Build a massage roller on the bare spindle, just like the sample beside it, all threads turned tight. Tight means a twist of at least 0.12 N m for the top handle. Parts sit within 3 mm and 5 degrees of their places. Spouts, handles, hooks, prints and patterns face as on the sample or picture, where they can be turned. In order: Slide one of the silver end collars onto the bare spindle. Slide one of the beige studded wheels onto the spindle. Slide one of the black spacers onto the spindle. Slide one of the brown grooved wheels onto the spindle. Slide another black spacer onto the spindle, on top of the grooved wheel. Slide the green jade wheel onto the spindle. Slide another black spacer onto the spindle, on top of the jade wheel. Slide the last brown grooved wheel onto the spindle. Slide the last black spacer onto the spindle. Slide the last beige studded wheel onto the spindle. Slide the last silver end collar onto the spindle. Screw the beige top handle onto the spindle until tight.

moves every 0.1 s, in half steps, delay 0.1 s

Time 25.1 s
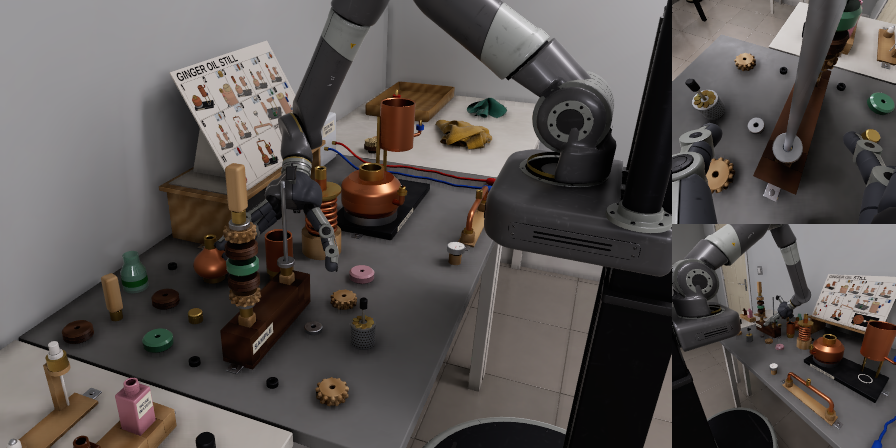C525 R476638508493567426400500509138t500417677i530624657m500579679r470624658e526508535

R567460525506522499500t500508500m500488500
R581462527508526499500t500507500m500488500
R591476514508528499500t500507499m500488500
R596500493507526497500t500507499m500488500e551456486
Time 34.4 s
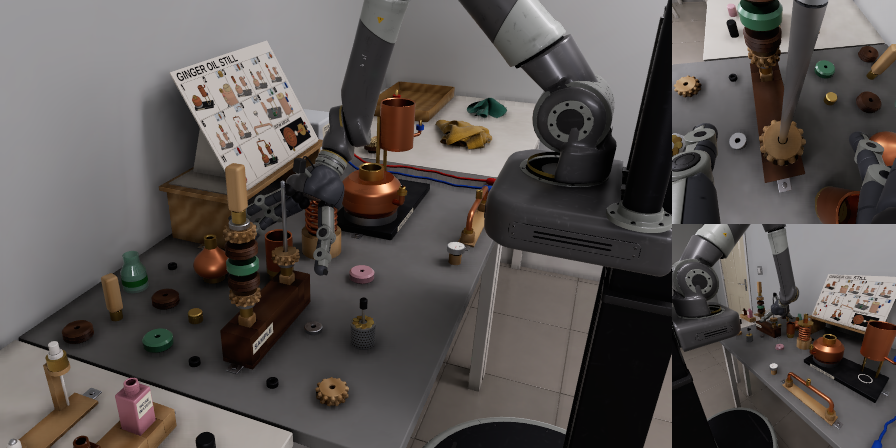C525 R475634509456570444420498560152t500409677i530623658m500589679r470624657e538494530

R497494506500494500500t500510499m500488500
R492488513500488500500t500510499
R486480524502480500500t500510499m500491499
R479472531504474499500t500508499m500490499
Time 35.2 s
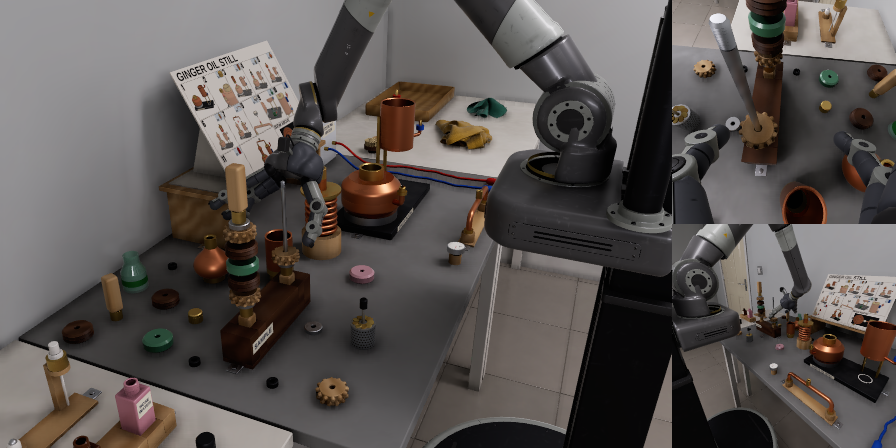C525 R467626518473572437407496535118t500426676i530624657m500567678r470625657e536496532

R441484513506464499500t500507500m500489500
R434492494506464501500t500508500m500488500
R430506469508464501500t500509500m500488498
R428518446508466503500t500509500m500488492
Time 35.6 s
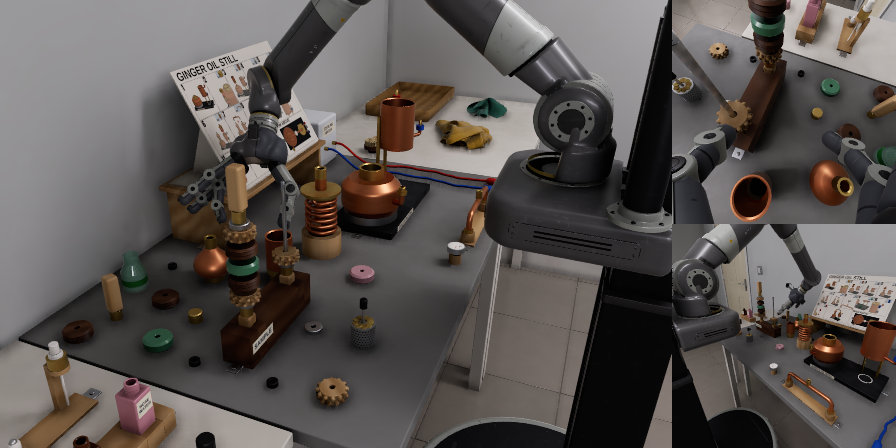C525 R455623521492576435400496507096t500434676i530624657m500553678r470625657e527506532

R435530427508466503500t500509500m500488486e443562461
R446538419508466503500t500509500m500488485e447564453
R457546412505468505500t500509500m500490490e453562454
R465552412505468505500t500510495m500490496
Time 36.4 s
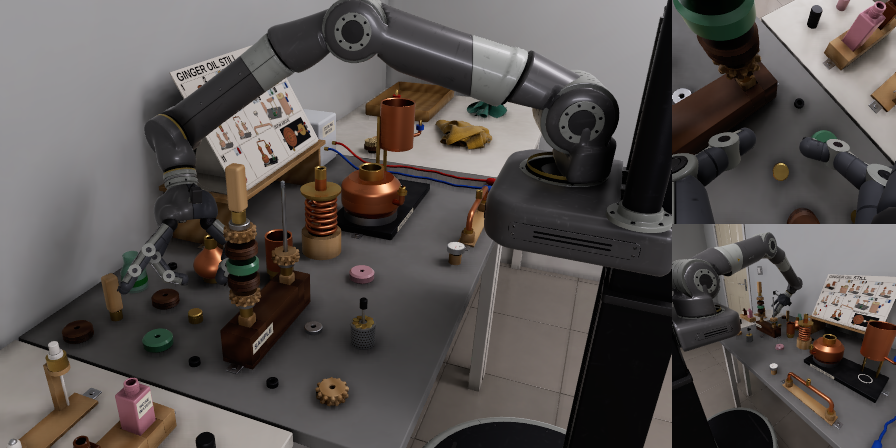C525 R436641487521582447411493455044t500459667i530624657m500526660r470625657e506535514

R498550421505472505500t500507496
R501542431505476507500t500505499
R502528452503482505500t500505501
R501516470502490502500t500504501
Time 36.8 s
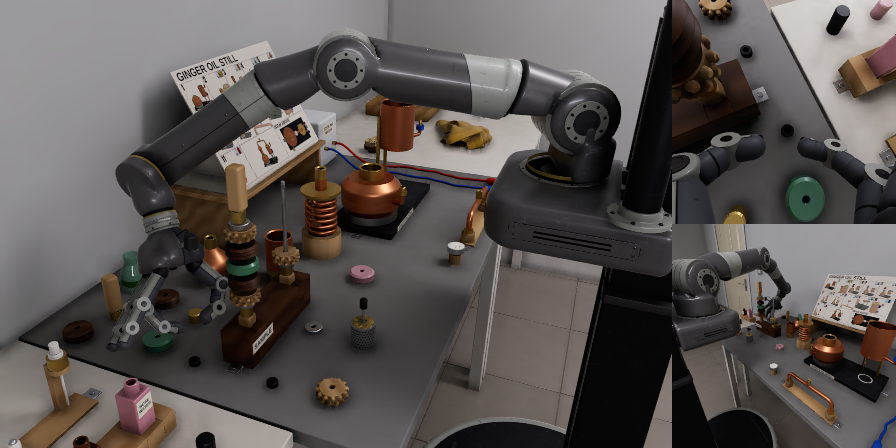C525 R435652471529584455422493437032t500469657i530624657m500524660r470625657e502547502

R500508488500496502500
R501502496
hold
hold
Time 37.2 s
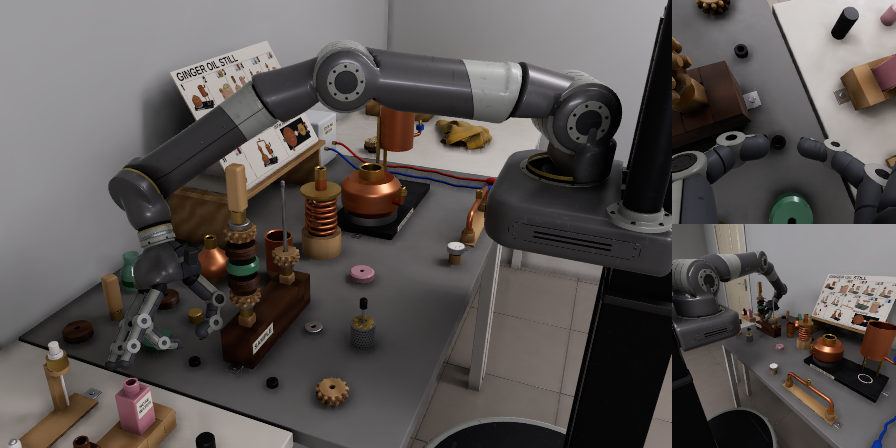C525 R436655465531585458427492432028t500473658i530624657m500524660r470625657e502550499

R500512502500496500500
R500526502500492500500
R500534500500494500500
R500534500500496500500
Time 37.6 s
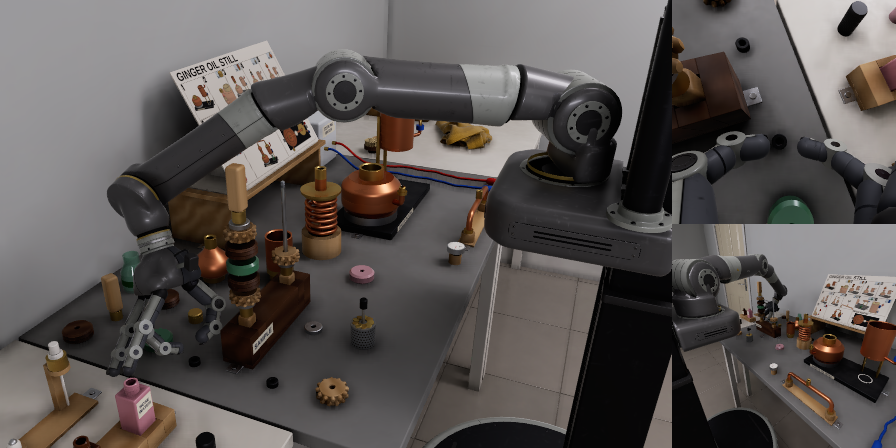C525 R436659465532585459430492429028t500473658i530624657m500524660r470625657e501554499

R500528502
R500520502t500503500m500496500
R500514500t500504500m500495500
R500508500m500495500
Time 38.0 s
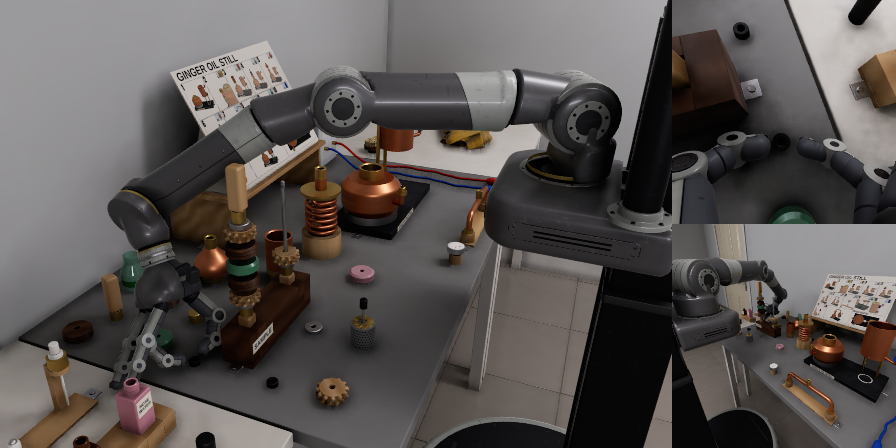C525 R436665465533585459431492428025t500474658i530624657m500522660r470625657e501560499

R500504500t500504500m500495500
Rt500504500m500495500
R500500500m500495500
Rt500504499m500495500
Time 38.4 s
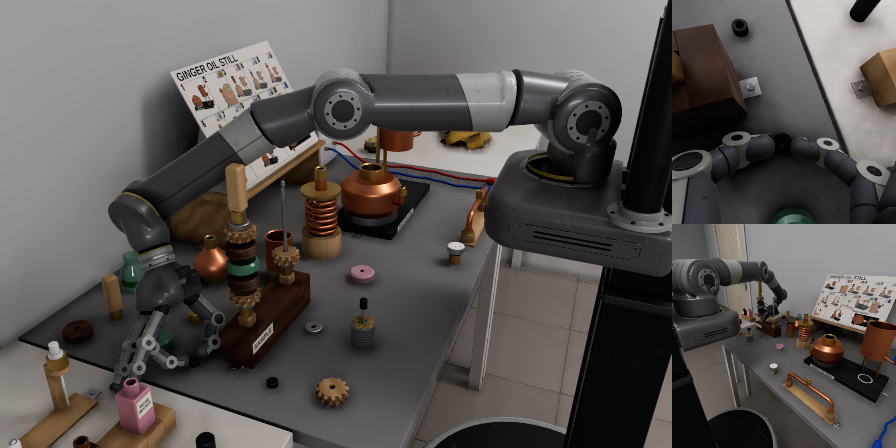C525 R436666465533585459431492428014t500479659i530624657m500516660r470625657e501561499

Rt500500499m500499499
Rt500501498i500499502m500497497r500498502
Rt500502498i500494505m500495497r500493506
Ri500493506r500493506
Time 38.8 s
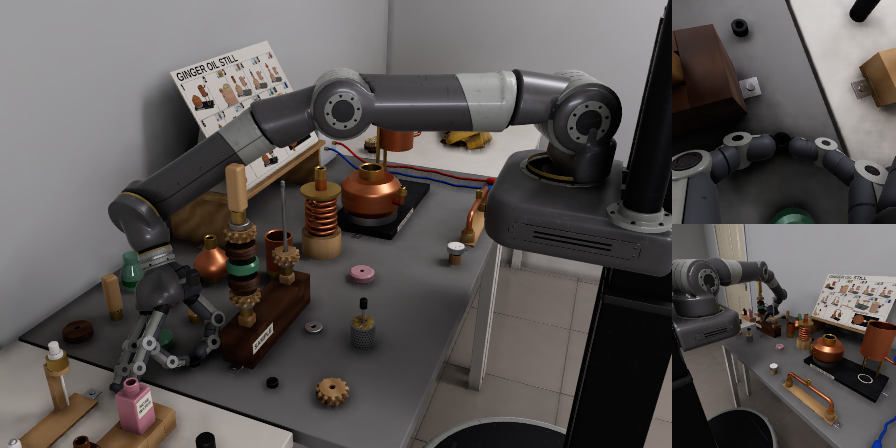C525 R436666465532585459431492428013t500479658i530625657m500515660r470624658e501561499

Rt500504498i500493506m500494497r500492506
Rt500505498i500497503m500493497r500492506
Ri500497502m500492497r500492506
Ri500496503m500492496r500492506
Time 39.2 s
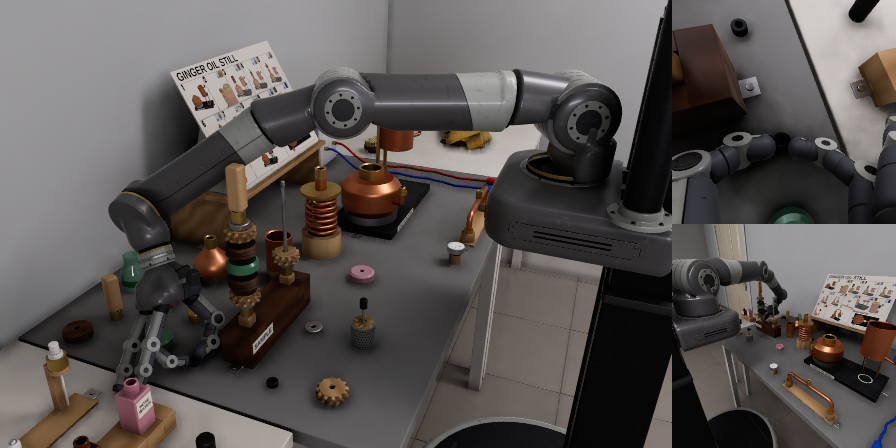C525 R435666465532585459431492428012t500479658i530614666m500515660r470619661e501561499

R502500500i500494504
R501488504502502498500
R498472510502506498500
R496454524500512498500i500497502r500492505
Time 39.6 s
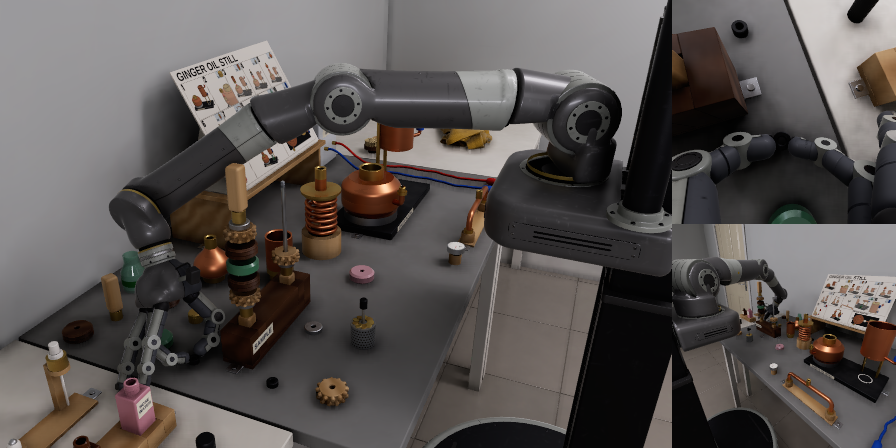C525 R435665466532586459430492429012t500479658i530608670m500515660r470616664e501559499

R494442538500520500500i500496502r500492505
R494432548500528500500r500492505
R500426551500532498500r500492505e522412526
R509424546500534498500i500496502r500492505
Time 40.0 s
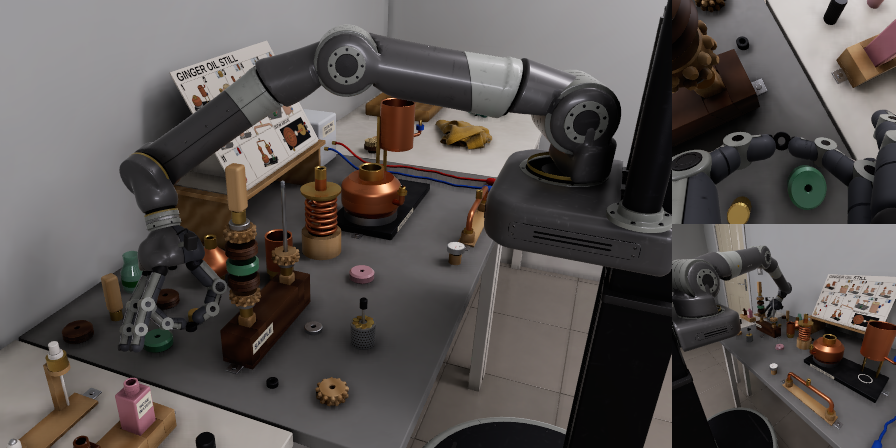C525 R434651474524586454418492443012t500479658i530603673m500515660r470605671e503545505

R518420541500534500500i500496502r500493504
R527414537500534500500
R533412532500534498500i500497501
R539412524500532498500
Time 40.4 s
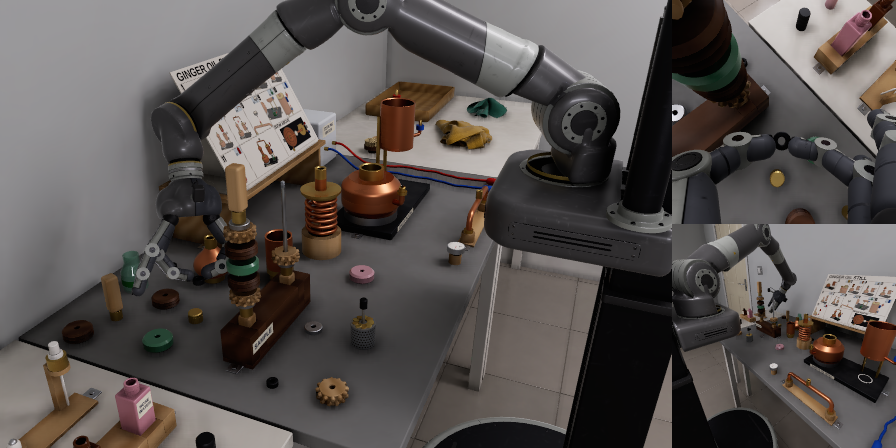C525 R438632483510586449406492467012t500479658i530599675m500515660r470597676e511521510

R543412525500532498500i500497501
R547414526500532498500i500497501r500499500
R550416528500532500500e579416488
R554418531500532500500
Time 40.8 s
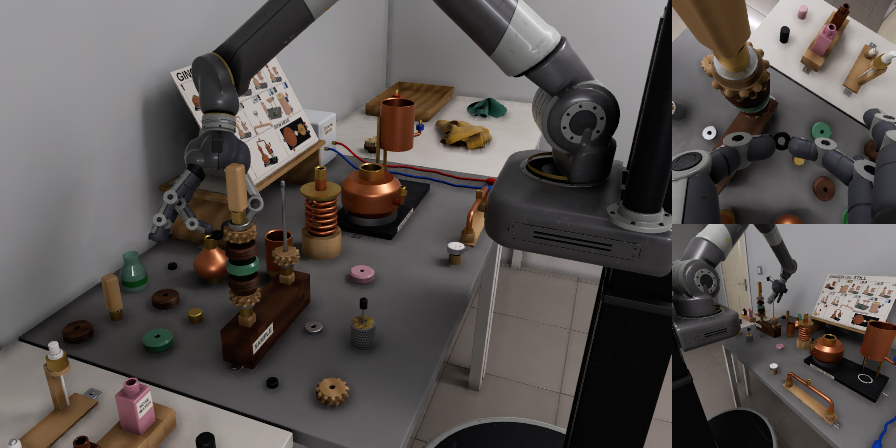C525 R446615488498586448401492490012t500479658i530596676m500515660r470597676e527499511

R556422533500532498500m500491496r500498500
R558430544500532498500
R559440550500530498500
R564452559498532498500
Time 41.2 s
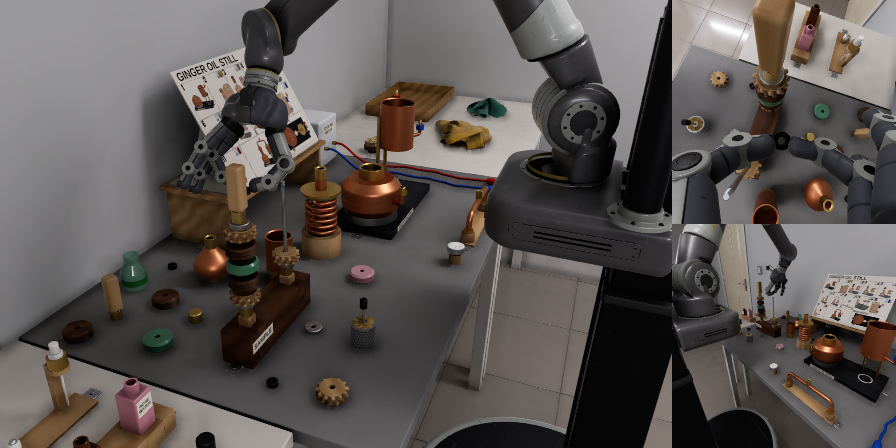C525 R460596498483586451402491519012t500479658i530595676m500514661r470594676e548483509

R565468561498532498500
R560490556500526498500
R547510546500522498500
R532520529500514498500
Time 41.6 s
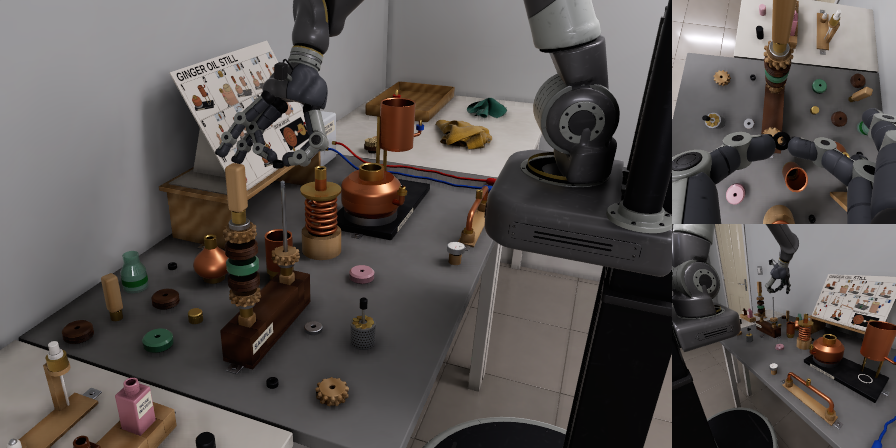C525 R472590510473585455408492539012t500479658i530595676m500514661r470594676e565475510

R520518517500508498500
R509510507
hold
R500500500502500500500
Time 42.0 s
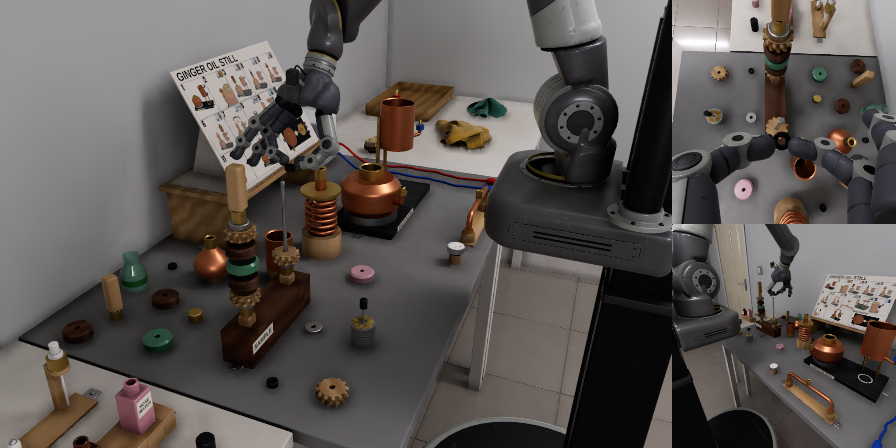C525 R477594515471586457412493546012t500479658i530595676m500514661r470594676e567474510

hold
hold
R492502487
R484504475
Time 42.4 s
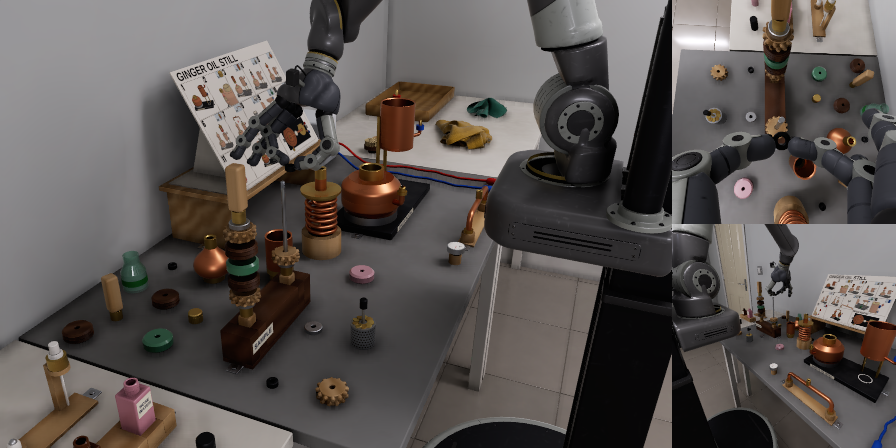C525 R477594515470586458412492546012t500479658i530595676m500514661r470594676e568474510

R484508473
R489514478
R494516489
R499516496498500502500
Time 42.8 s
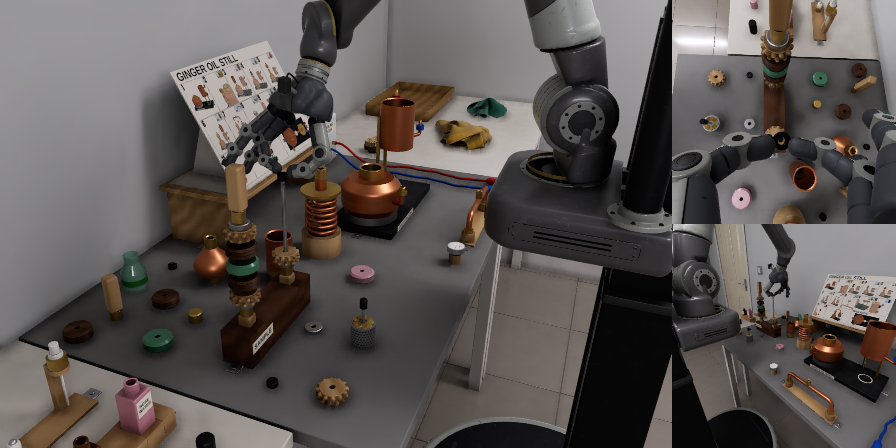C525 R474596509471586458412492546012t500479658i530595676m500514661r470594676e565474509

R500514500
R500514502498500502500
R500526502493500505500
R502540502487500508500
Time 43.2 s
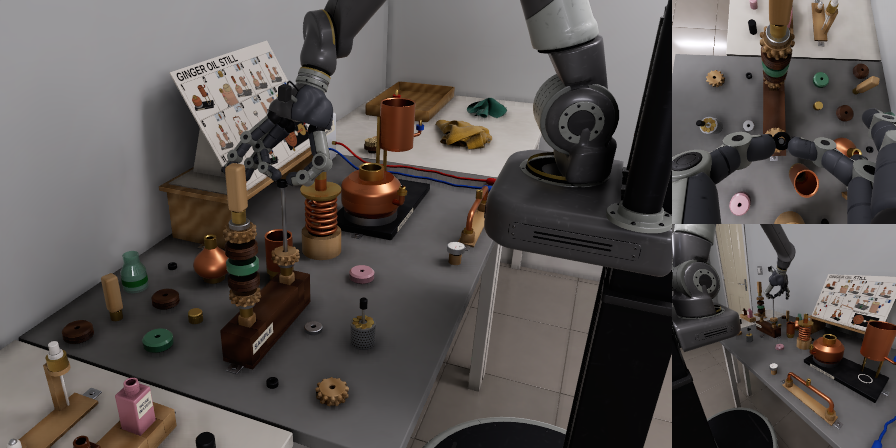C525 R474600509470585456412492546012t500479658i530595676m500514661r470594676e563475510

R502554502480498509500
R502566502478498513500
R499574504480500513500
R500576502484500510500
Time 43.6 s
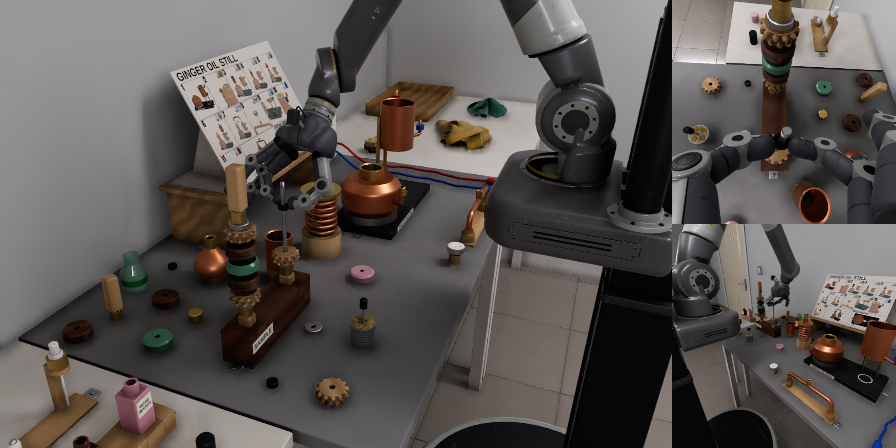C525 R474613509464575444412492546012t500479658i530595676m500514661r470594676e553481518

R500574500491500505500e440548535
R500568500
R500552498500500500500
R502532500t500506498m500491495
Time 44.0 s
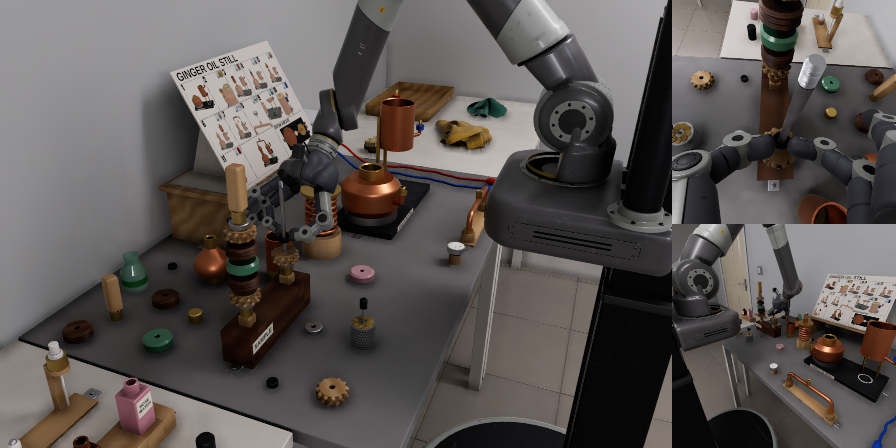C525 R474629509462570440412492546012t500479658i530595676m500514660r470594676e540491526

R502520502
R500512500t500505498m500493496
R500506498t500502499m500498499
Rt500499499m500501500
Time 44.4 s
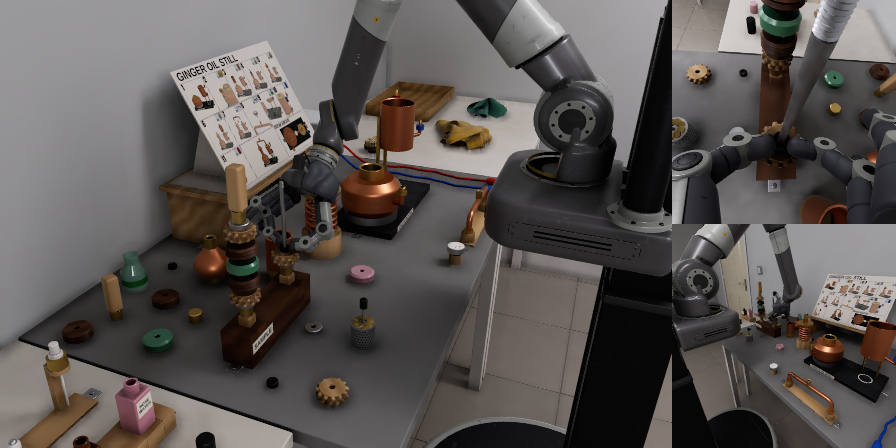C525 R474633509462570440412492546012t500479659i530595676m500514660r470594676e536495528

Rt500497500m500502500
Rt500496500m500504500
Rt500495500m500505500
Rt500494500i500514493m500507500r500514493
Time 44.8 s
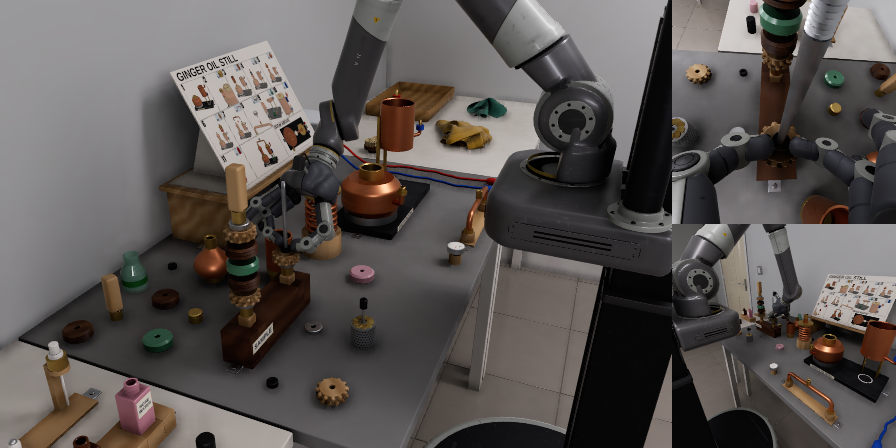C525 R474633509462570440412492546017t500477658i530595676m500517660r470594676e536495528

Ri500520489m500505500r500517491
Ri500520488r500520488
Rt500498500i500515489r500514491
Rt500497500i500510492m500502500r500511492
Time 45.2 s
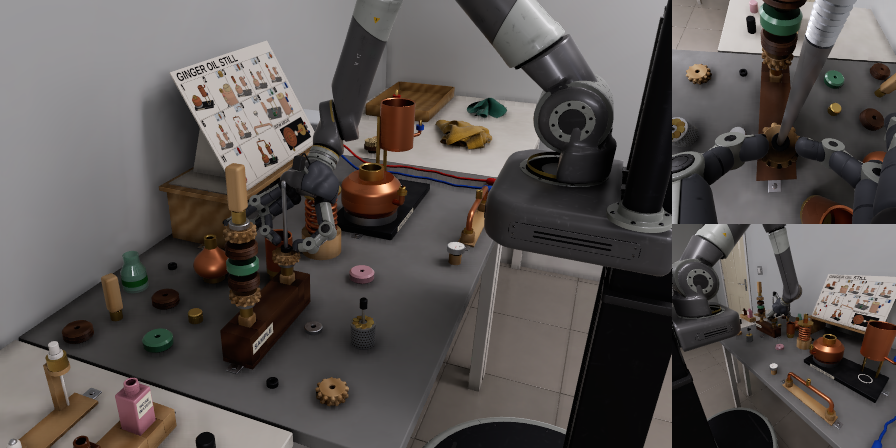C525 R474633509462570440412492546026t500472658i530613666m500522661r470610667e536495528

R500494500t500498500i500507494r500509493
R500488500t500499500
R500488500t500503500
R500490500
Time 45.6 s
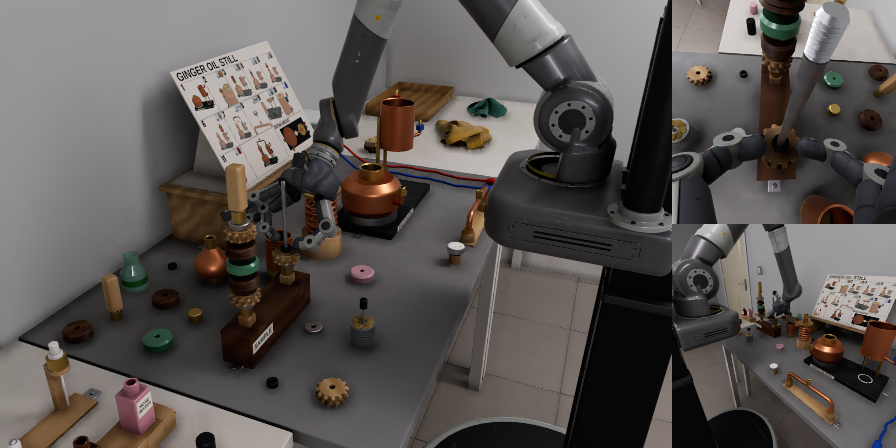C525 R474631509462570440412492546030t500470658i530624658m500524661r470624658e537494528

Ri500501499
hold
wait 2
Rt500493508m500508507
Rt500473519m500528517
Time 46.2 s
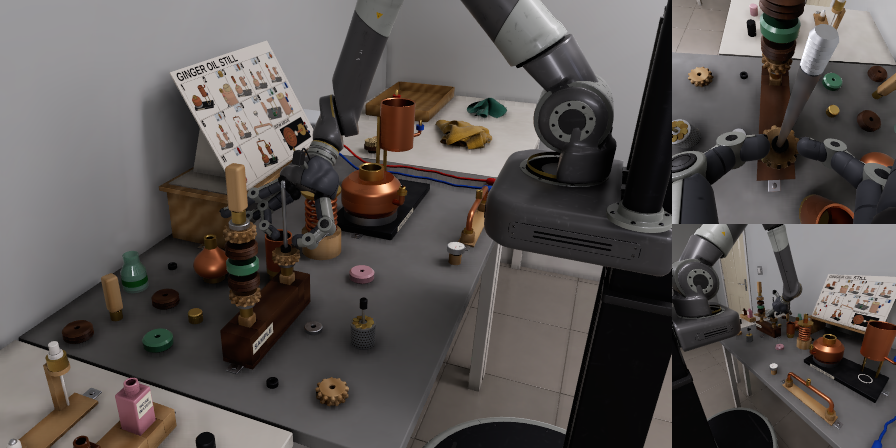C525 R474630509462570440412492546028t500473658i530625657m500524661r470624657e538493527

Rt500449520m500551518
Rt500447510m500555508
Rt500464501
Rt500481497m500517498
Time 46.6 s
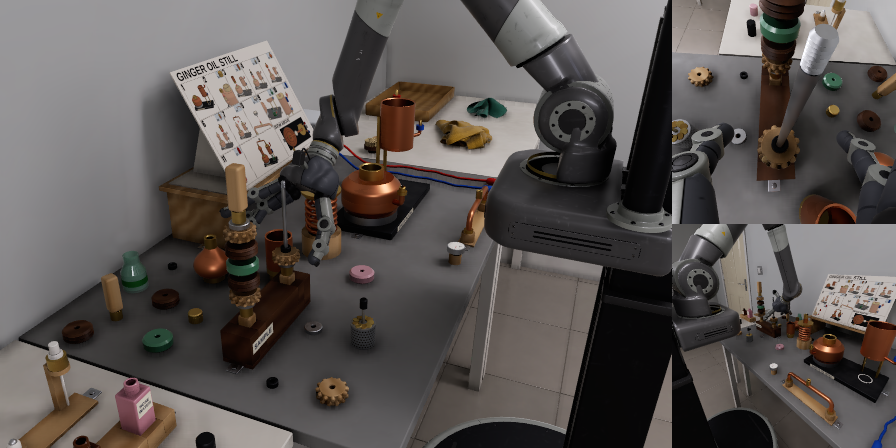C525 R474630509462570440412492546135t500422680i530625657m500581680r470624657e538493527

Rt500490497m500506499
Rt500494498
R500496500t500501499m500496500
R498488500502504498500t500510499m500488500
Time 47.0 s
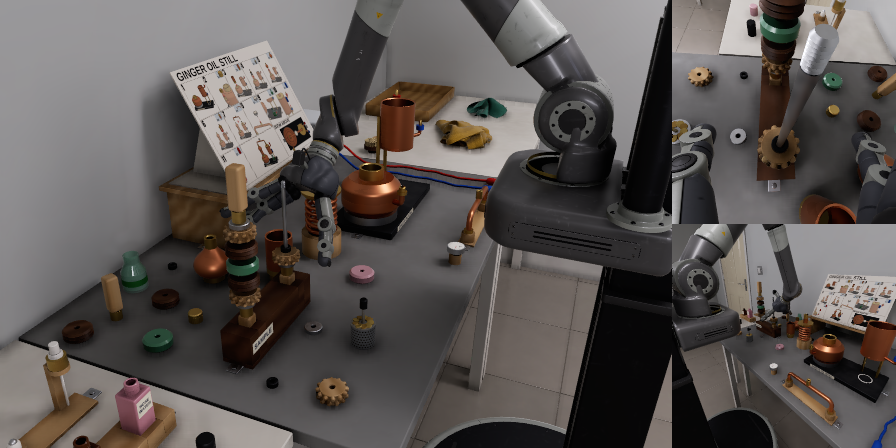C525 R474630509462570440412492546152t500409676i530625657m500591678r470624657e538493527

R496478499507508495500t500511500
R491462493511514492500t500510499m500490499
R486448486514520490500t500508499m500490499
R481442477516522486500t500507500m500489500
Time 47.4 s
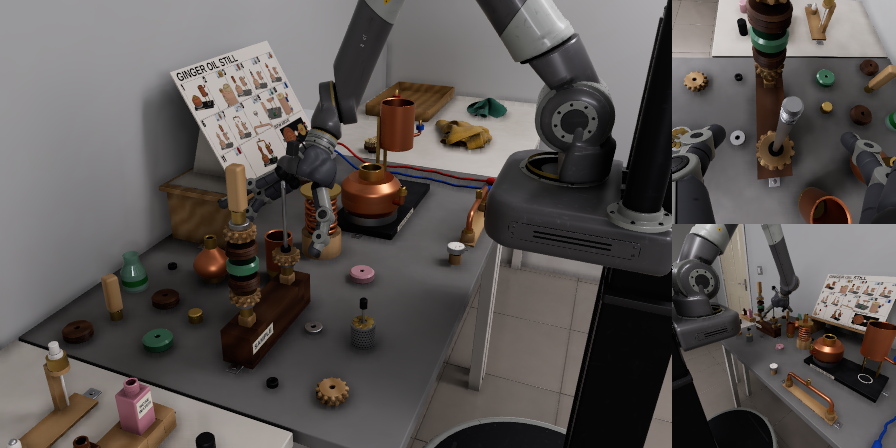C525 R472624508461576448416493553131t500421676i530625657m500576678r470624657e542488522

R476440472517522484500t500506500m500488500
R466452474517522482500t500507500m500488500
R458466481517522482500t500507500m500488500
R447482492515524482500t500508499m500488500
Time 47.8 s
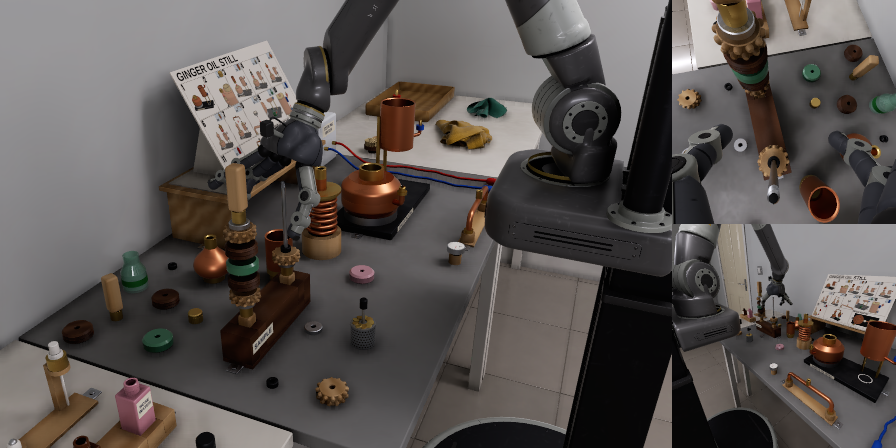C525 R466612503463586464425495566108t500429676i530625657m500561678r470624657e553479508

R435502504515526482500t500508499m500488500
R425526516515528480500t500509500m500488500
R419544524513528480500t500509500m500495500
R417556525511528481500t500510500m500495500e407576445
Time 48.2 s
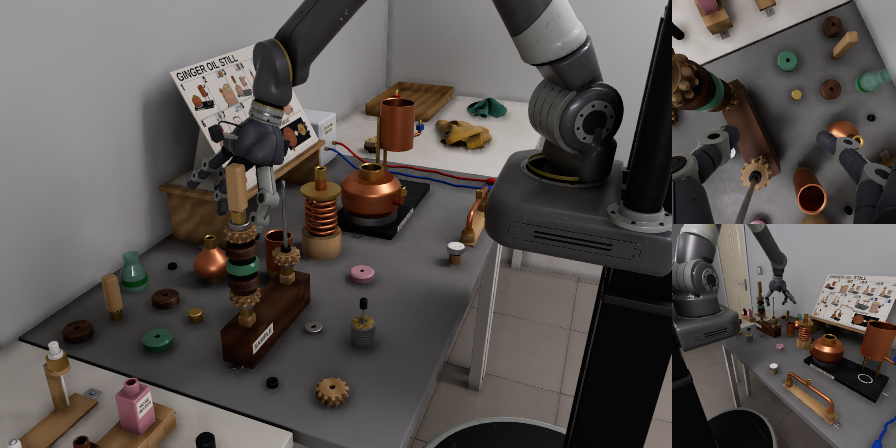C525 R453613504469593479438497578088t500437676i530625657m500548678r470624657e545484497

R419562524509528481500t500510500
R420566520509528481500t500509500
R421570516509530483500t500500499m500498500e416606479
R423570512506530485500t500502500i500497502m500493499r500498502e424604506
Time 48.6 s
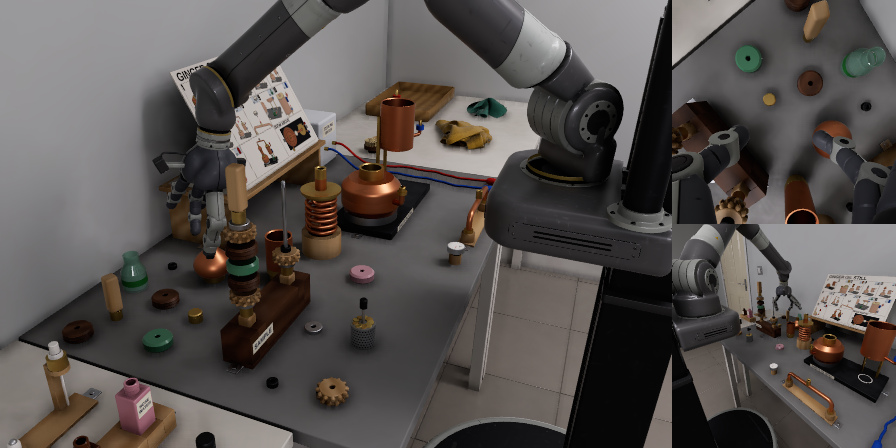C525 R433628510483598493458499591072t500449676i530625657m500544678r470624657e525504486

R431568513504528485500t500503500i500501500m500499500r500501499e431604530
R438566510502526486500t500505500i500501499m500501500e440606535
R446562508502524488500t500505500r500501499
R455554505502520490500t500501500m500499500
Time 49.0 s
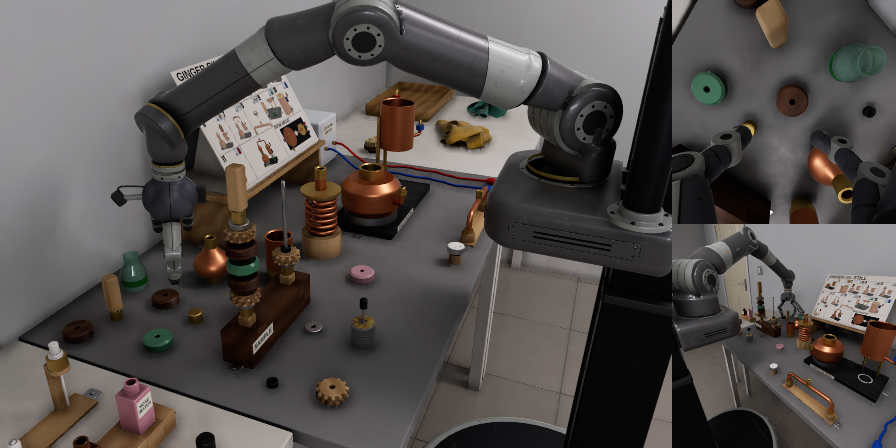C525 R419642512494600499475499597067t500451676i530624657m500541678r470624657e509528490

R467540503499514492500t500503500m500501500
R479526505499510496500
R489512502
hold
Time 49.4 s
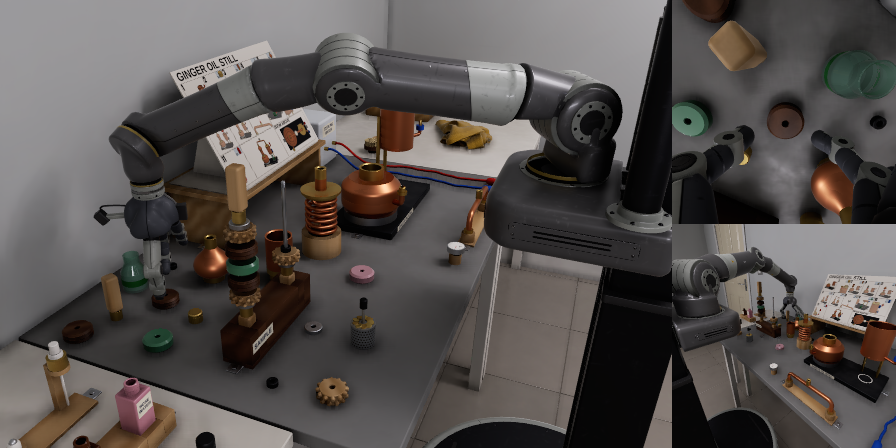C525 R412651513501600500488500599065t500454676i530625657m500542678r470625657e502548494

hold
R500500500
R502512502500498500500
R501524504500496500500
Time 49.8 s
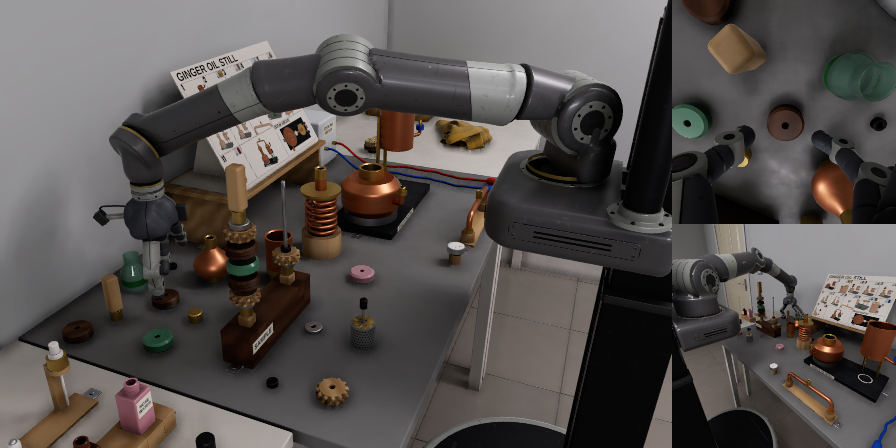C525 R411652513500600500488500599065t500454676i530625657m500542678r470625657e502549495

R501534504500496502500
R500534502
R500528500
R500520502t500504500m500496500
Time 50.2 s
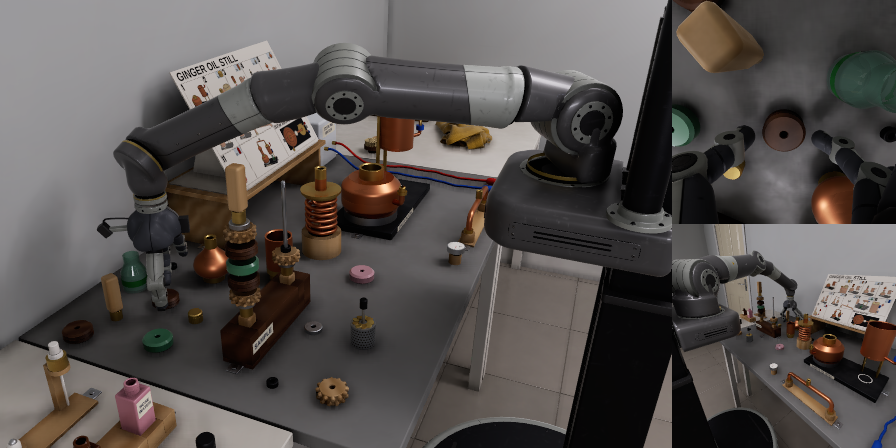C525 R412659513500600500485500599065t500454676i530625657m500542678r470625657e502552495

R500512502t500512500m500488500
R500510500t500512500
Rt500507500m500494500
Rt500502499i500499502m500496499r500498501
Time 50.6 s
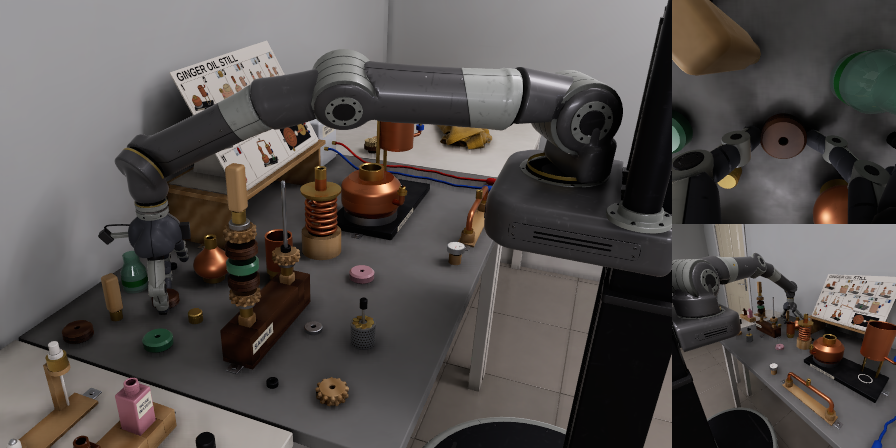C525 R411662513500600500485500599049t500463676i530625657m500535678r470625657e501555496

Rt500506498i500495504m500488497r500494505
Rt500510497i500493506m500482495r500493506
Ri500492506r500492506
Rt500512497i500492506m500482495r500492506
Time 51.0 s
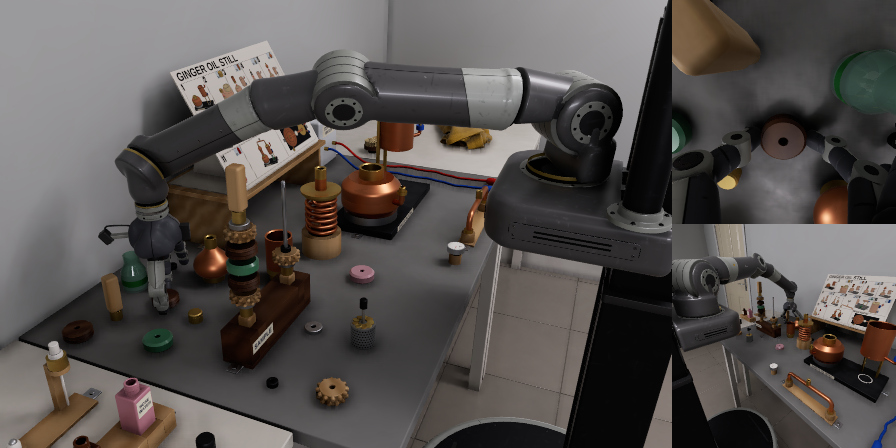C525 R411662513500600500485500599047t500463675i530619661m500533678r470619662e501555496

Ri500492506r500492506
Ri500492505r500492505
Ri500492505r500492505
Ri500492505r500492505
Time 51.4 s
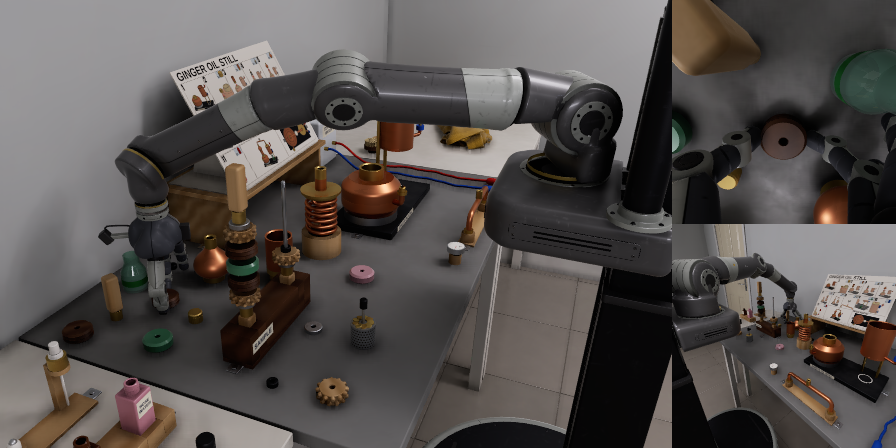C525 R411662513500600500485500599047t500463675i530609668m500533678r470608669e501555496

Ri500492505r500492505
Ri500492504r500492504
R500498500i500492504
R500484502500498500500
